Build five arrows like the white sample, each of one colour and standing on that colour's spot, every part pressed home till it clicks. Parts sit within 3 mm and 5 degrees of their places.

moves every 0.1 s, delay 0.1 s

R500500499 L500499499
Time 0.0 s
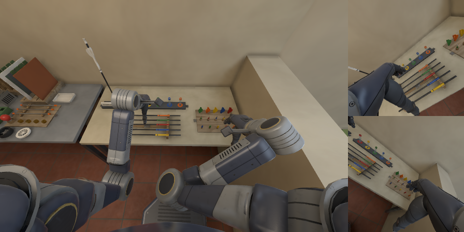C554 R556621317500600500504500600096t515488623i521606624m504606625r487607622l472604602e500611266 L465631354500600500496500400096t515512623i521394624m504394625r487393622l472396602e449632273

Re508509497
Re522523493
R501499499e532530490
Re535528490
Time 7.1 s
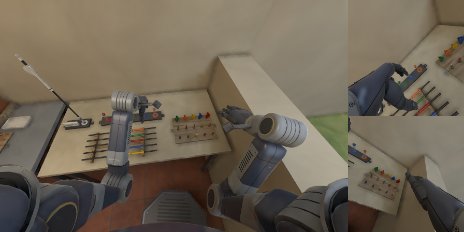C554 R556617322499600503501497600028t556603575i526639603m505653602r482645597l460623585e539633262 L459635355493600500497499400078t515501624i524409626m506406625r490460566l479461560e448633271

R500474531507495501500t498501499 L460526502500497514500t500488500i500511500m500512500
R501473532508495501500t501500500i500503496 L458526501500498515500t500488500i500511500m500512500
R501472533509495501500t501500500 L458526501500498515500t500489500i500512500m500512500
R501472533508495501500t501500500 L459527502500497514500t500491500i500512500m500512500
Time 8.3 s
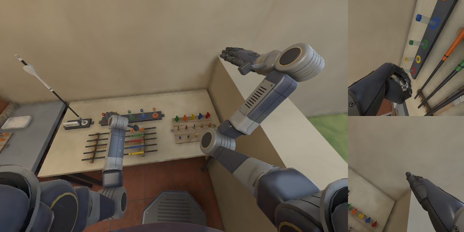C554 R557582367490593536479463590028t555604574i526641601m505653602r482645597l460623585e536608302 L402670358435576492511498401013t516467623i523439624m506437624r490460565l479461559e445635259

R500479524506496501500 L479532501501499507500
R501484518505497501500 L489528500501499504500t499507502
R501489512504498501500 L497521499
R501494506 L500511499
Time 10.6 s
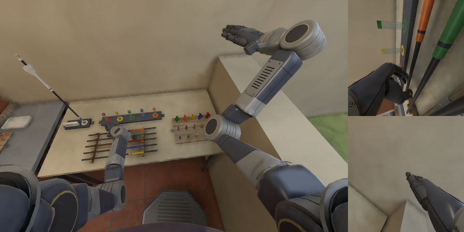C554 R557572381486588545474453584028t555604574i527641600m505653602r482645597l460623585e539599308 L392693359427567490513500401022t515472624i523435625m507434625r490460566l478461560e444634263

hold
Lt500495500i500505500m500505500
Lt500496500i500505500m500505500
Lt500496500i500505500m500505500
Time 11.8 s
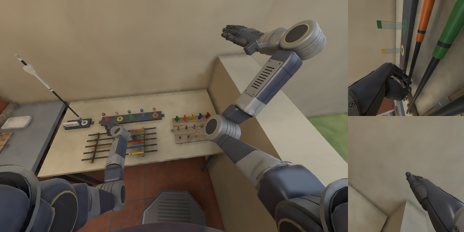C554 R557572381486588545474453584028t555604574i527641600m505653602r482645597l460623585e539599308 L392693359427567490513500401001t515462624i524446625m506445625r490460564l479461558e444634263

Lr500500497l501500497
hold
Lr500500497l500500498
Lr500500497l500500498
Ll501501500
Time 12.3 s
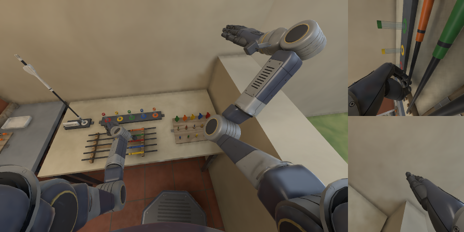C554 R557572381486588545474453584028t555604574i527641600m505653602r482645597l460623585e539599308 L392693358427567490513500401001t515462624i524446625m507445625r490460561l479461555e444634263

hold
hold
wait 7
L500489499
L501477499
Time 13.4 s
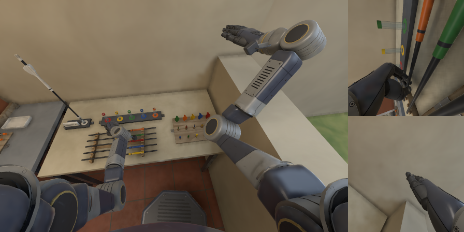C554 R557572381486588545474453584029t555604574i527641600m505653602r482645597l460623585e539599308 L392692358427567490513500401001t515462624i524446625m507445625r490460559l480462554e444634263

L503470500501500498500
L506468500501500495500
L512472500502500491500
Ri500500499 L518479500502500488500
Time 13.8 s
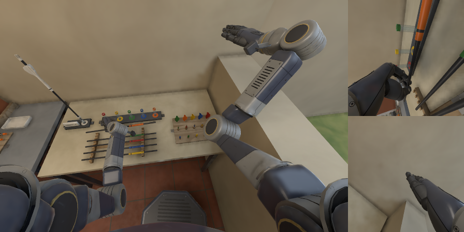C554 R557572381486588545474453584029t555604574i527641600m505653602r482645597l460623585e539599308 L394680359430571491513500401001t515462624i524446625m507445625r490460559l480462554e444635261

L522482501502501484500
L525482502503501482500
Ri500504495 L525482502503501481500
L525482501503501481500
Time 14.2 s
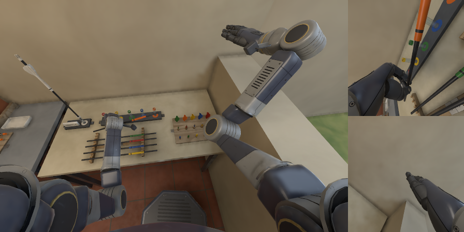C554 R557572381486588545474453584027t555604574i526639603m505653602r482645597l460623585e539599308 L405673360450586495511501401001t515462624i524446625m507445625r490460559l480462554e445635260

L524481501503501481500
L525482502503501481500
L525483502503500481500
L524483501502500482500
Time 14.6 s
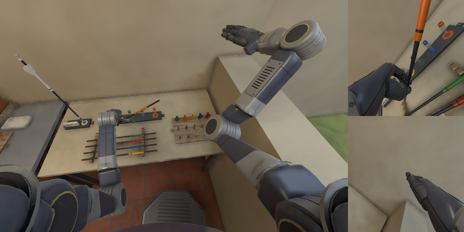C554 R557572381486588545474453584028t555604574i526641601m505653602r482645597l460623585e539599308 L417665361476597500510503401001t515462624i524446625m507445625r490460559l480462554e445635261

L524483501502501482500
L525483502503501481500
L525483502503501481500
L524484501503501481500
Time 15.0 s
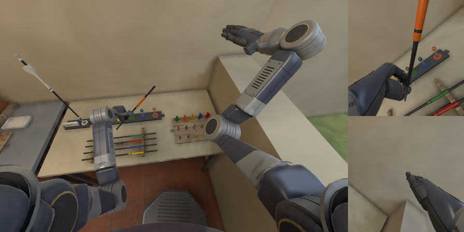C554 R557572381486588545474453584028t555604574i526641601m505653602r482645597l460623585e539599308 L429658362504600504510504401001t515462624i524446625m507445625r490460559l480462554e444634263

L524484501503501481500
L526484501503501481500
L532485502503501481500
L538485503503500482500
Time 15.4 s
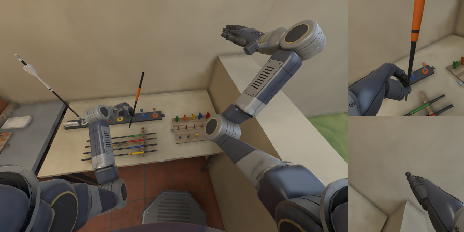C554 R557572381486588545474453584028t555604574i526641601m505653602r482645597l460623585e539599308 L441651363532594508510505401001t515462624i524446625m507445625r490460559l480462554e445634264

L544486503503500484500
L550489503502501485500
L553492504501501488500
L553494504501500492500
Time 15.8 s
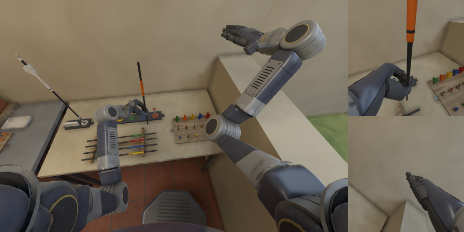C554 R557572381486588545474453584028t555604574i526641601m505653602r482645597l460623585e539599308 L465645365555583511510506401001t515461624i524447625m507445625r490460559l480462554e446635262

L554497504501500495500
L555498504
L555499505501500499500
L554499504
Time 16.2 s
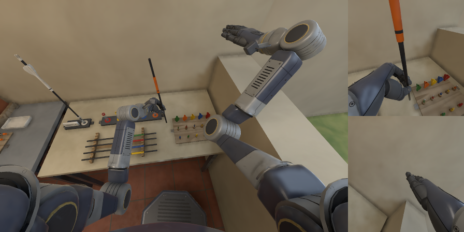C554 R557572381486588545474453584028t555604574i526641601m505653602r482645597l460623585e539599308 L486644367559580511510506401000t515461624i524447625m507444625r490460559l480462554e448634263

L554500504
L555500504
L555500504
L554500504
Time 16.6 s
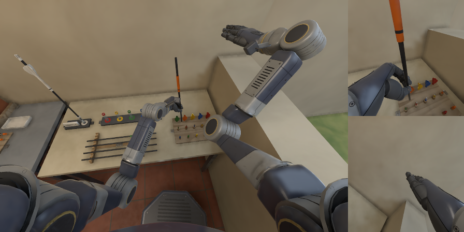C554 R557572381486588545474453584028t555604574i526641600m505653602r482645597l460623585e539599308 L511645369559580511510506401000t515461624i524447625m507444625r490460559l480462554e452633269

L554500504
L554499504
L554499504
L553500504
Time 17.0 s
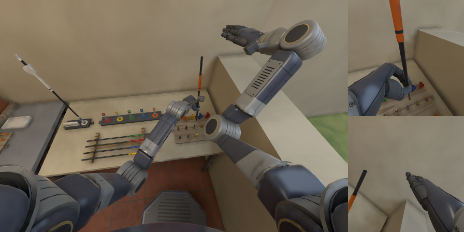C554 R557572381486588545474453584028t555604574i526641600m505653602r482645597l460623585e539599308 L535645372559580511510506401000t515461624i524447625m507444625r490460559l480462554e460629277

L550500504
L544499504
L534499502
L522499501
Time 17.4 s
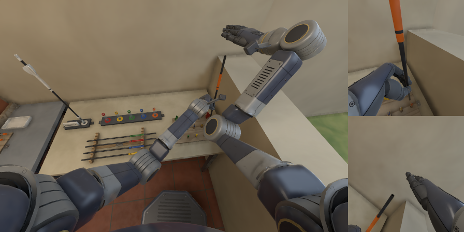C554 R557572381486588545474453584028t555604574i526641600m505653602r482645597l460623585e538599308 L556645374559580511510506401000t515461624i524447625m507444625r490460559l480462554e472621285

L510499500
hold
hold
hold
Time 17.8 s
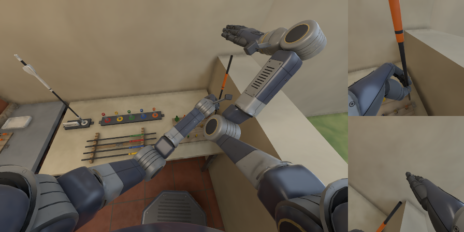C554 R557572381486588545474453584028t555604574i526641600m505653602r482645597l460623585e538599308 L560645374559580511511506401000t515461624i524447625m507444625r490460559l480462554e476618287

L499499499
L499499499
L498499499
hold
hold
